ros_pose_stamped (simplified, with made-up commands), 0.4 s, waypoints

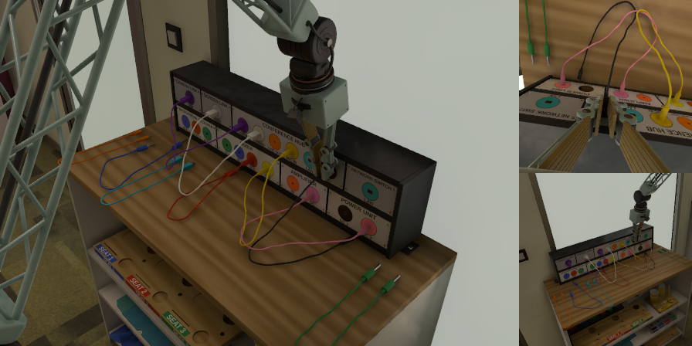R 70 -787 171, -1 -23 -97, 100 1 -1, 11. Base. Camera -547 -4 817, 61 -57 -56, -69 -73 0
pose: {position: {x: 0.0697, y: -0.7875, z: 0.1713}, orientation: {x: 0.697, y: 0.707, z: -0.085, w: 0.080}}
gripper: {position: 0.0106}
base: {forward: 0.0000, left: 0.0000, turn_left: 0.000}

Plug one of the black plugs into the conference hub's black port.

pose: {position: {x: 0.0699, y: -0.7862, z: 0.1715}, orientation: {x: 0.697, y: 0.708, z: -0.080, w: 0.081}}
gripper: {position: 0.0219}
base: {forward: 0.0000, left: 0.0004, turn_left: 0.000}
